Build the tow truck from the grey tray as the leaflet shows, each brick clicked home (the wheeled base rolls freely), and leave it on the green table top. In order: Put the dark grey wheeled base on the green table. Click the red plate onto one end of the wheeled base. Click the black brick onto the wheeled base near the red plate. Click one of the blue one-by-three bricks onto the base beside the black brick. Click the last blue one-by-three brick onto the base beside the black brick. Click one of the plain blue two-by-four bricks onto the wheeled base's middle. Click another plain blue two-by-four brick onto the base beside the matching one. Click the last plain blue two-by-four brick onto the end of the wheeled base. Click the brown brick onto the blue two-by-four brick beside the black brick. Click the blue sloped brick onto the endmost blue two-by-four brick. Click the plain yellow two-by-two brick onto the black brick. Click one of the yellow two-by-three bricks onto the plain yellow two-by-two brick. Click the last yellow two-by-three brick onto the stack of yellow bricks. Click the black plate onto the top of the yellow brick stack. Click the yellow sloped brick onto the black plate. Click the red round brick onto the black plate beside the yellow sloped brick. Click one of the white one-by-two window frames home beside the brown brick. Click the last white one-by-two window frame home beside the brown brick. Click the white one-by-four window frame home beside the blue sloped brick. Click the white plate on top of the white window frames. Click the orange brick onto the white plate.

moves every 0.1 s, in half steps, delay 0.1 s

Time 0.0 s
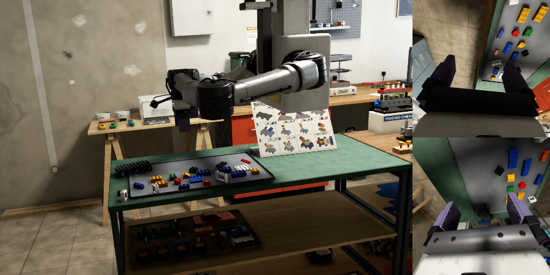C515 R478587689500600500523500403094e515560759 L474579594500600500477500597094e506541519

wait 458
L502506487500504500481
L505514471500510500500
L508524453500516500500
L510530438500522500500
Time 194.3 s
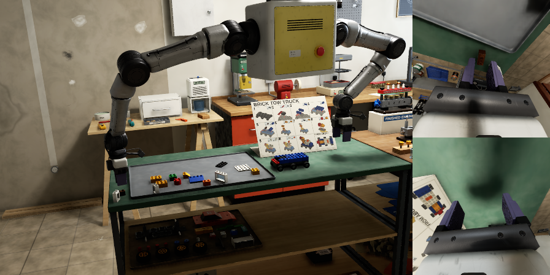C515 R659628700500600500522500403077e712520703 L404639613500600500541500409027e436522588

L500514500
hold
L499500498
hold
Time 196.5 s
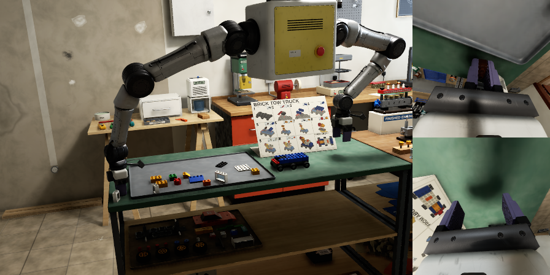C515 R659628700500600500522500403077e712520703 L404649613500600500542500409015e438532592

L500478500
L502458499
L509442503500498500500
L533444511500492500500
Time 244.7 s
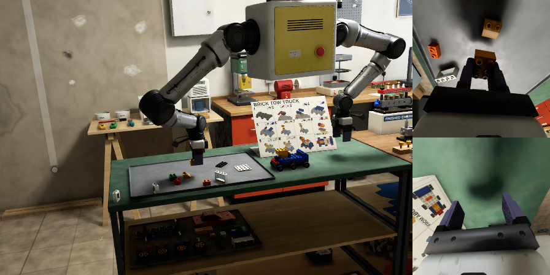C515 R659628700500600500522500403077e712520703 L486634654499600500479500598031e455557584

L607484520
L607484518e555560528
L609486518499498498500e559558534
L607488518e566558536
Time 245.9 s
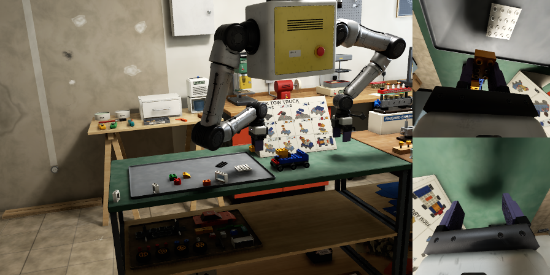C515 R659629700500600500522500403077e712520703 L555625666500600499478501598031e500591607

L594490518e581512537
L578494515e566506529
L555502508
L531510505
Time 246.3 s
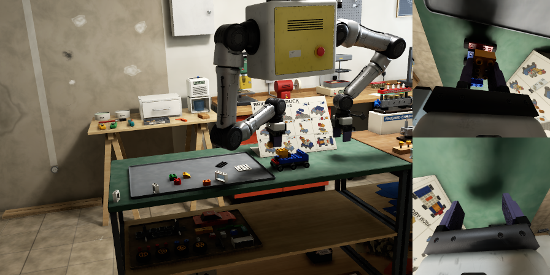C515 R659628700500600500522500403077e712520703 L575623670500600500477500597031e517594615

L513510502
hold
hold
hold
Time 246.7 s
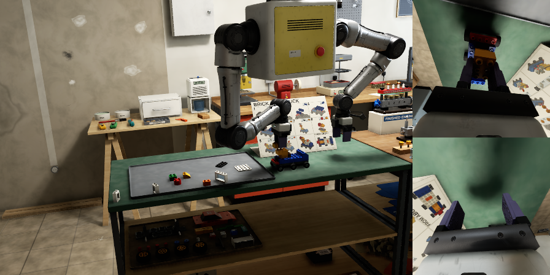C515 R659629700500600500522500403077e712520703 L579625670500600500477500597031e520594616

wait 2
L500506500
L500510500
L500510500
L500508500
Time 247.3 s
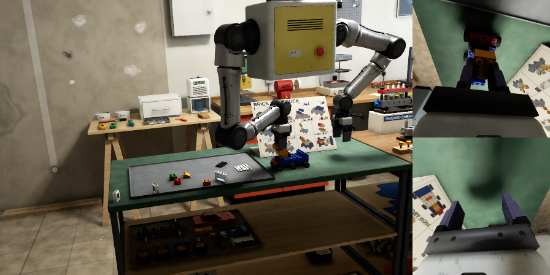C515 R659628700500600500522500403077e712520703 L579626670500600500477500597031e520594615

L499506498
L499504498
L499506498498502501500
L498508501
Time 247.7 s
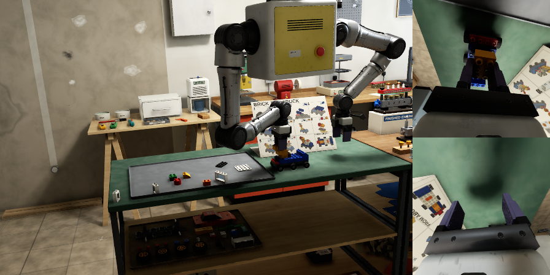C515 R659628700500600500522500403077e712520703 L579627670500600500477500597031e520594615

L497510499
L497514499501500502500
L497518497
L497516499
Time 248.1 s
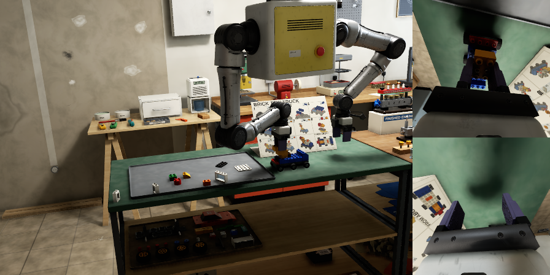C515 R659629700500600500522500403077e712520703 L579628670500600500477500597031e520594615

hold
hold
L497510499
L498506501
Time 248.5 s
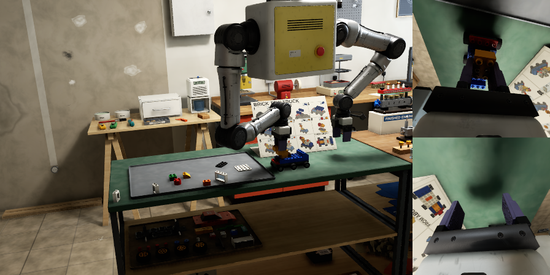C515 R659629700500600500522500403077e712520703 L579628670500600500477500597031e520594615

L500502500
L501500502500500500500
hold
hold
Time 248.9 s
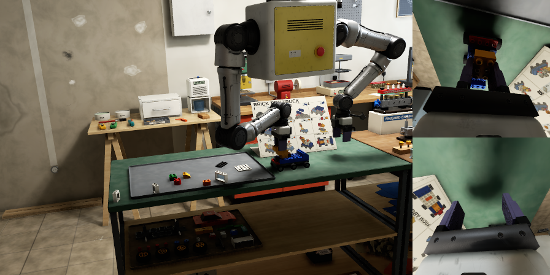C515 R659629700500600500522500403077e712520703 L579628670500600500478500597031e520594615

hold
L500500500500500500510
L500500500500500500505
hold
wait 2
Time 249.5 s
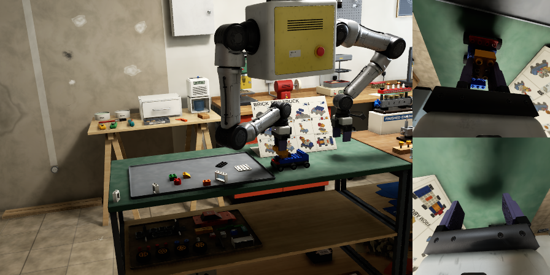C515 R659628700500600500522500403077e712520703 L579628670500600500478500597032e520594615

hold
L500498500
L500484500e496500508
R497500499 L498470501500502500500
R488498495 L490460503500508500500
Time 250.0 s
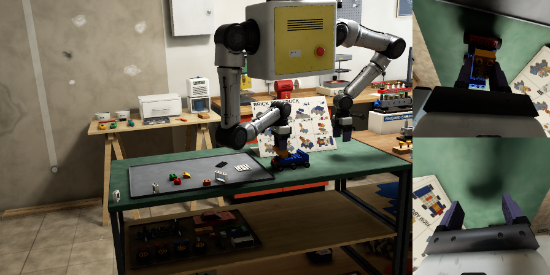C515 R659628700500600500522500403077e712520703 L579627670500600500477500597036e520594615

R475498489 L483458505500516500500
R457496482 L471472509500528500500
R440494475 L463488510500536500507
R426492467 L459498511500538500500e445492526
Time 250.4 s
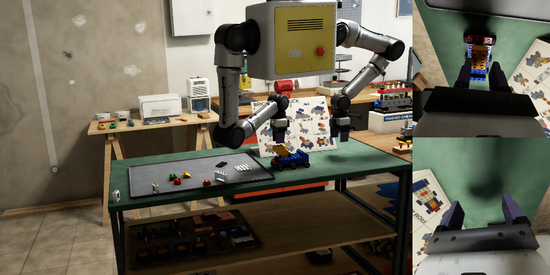C515 R654628698500600500522500403077e711524704 L576619671500600500489500599036e517594619

R416490462e468562517 L461502510500538500500e443490527
R413490463 L460506513500538500500
R413492465 L459508511500540500500
R414498460 L461510510500540500500
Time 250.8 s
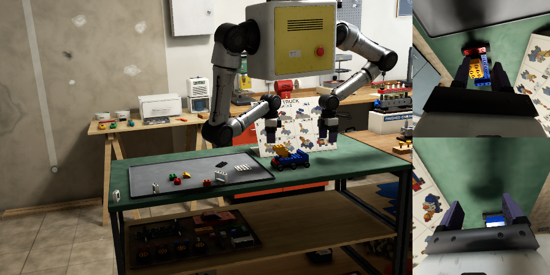C515 R637626690500600500522500403077e704536707 L567619674500600500518500598043e505592624

R412502461 L461512510500538500500
R413504463 L459514511500538500500
R417506464 L459516511500538500500
R431508468 L462516512500538500500e450478520
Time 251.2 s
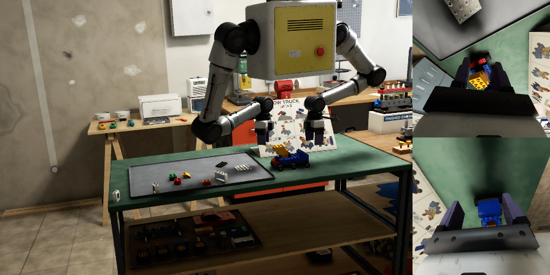C515 R618626682500600500523500403077e692554707 L559622676500600500545500589043e495588627

R446508475 L464516512500540500500e450476520
R467510488 L462516512500540500500
R483510493 L461518510500538500500
R495508497 L461518510500538500500
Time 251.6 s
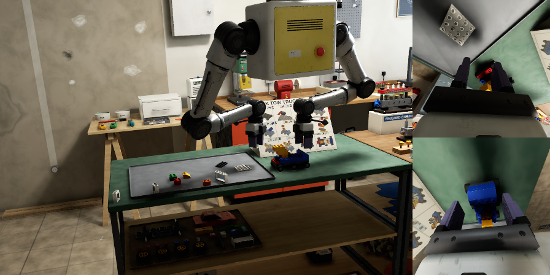C515 R606628677500600500523500403077e681565706 L550625678500600500569500572043e484583631

L461516510500538500500
R500500500501500502500 L460516513500538500500
L462518512500538500500
L461518510500540500500
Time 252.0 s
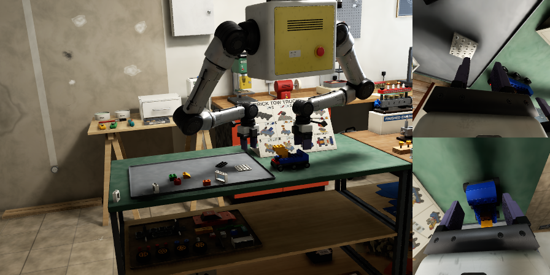C515 R606629677500600500523500403077e680566705 L542629681500600500587500550043e476579633

L461516510500540500500
L459516511500538500500e467472515
L461518510500538500500
L461518510500538500500
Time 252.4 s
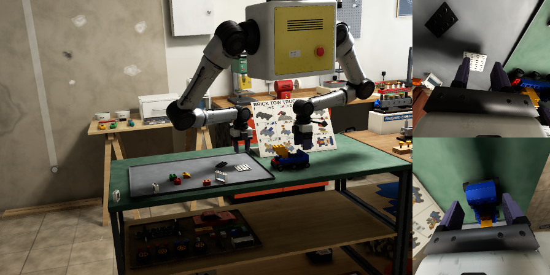C515 R606629676499600500523500403077e681566705 L534633683500600500597500523043e469573635

L461518510500538500500
L460516513500538500500
L460516513500540500500
L461516510500540500500
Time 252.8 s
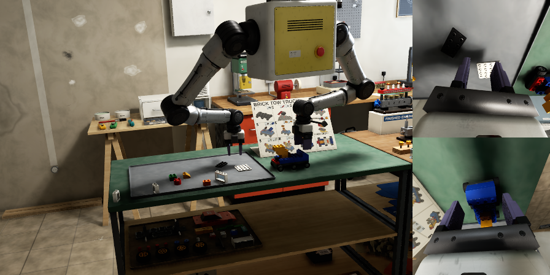C515 R606628676499600500523500403077e681566705 L526636685500600500600500495043e464568636

L461518510500538500500
L462518512500538500500
L463518510500536500500
L469518508500532500500
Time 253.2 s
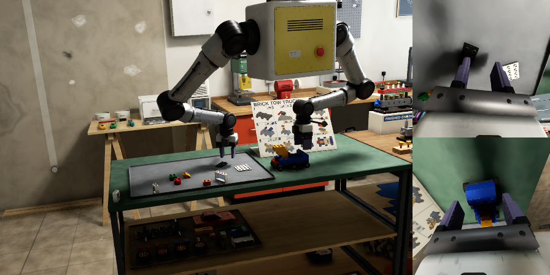C515 R606629676499600500523500403077e681566705 L517640688500600500594500466043e460564638

L475518506500526500500
L485514505500516500500
L492512502500508500500
L496508501
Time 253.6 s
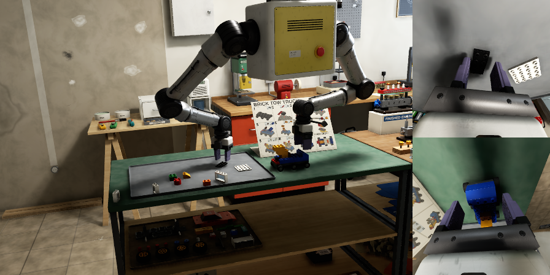C515 R606628676499600500523500403077e681566705 L512644689500600500586500449043e458562639

Le500496506
hold
hold
hold
